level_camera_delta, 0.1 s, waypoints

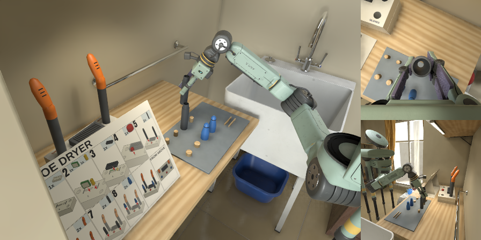R 50 534 915, -49 87 8, 17 0 99, 30. Base. Camera 1514, 4 61 79, 100 -6 0

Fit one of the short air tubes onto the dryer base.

R428484473501477506471 B501499500
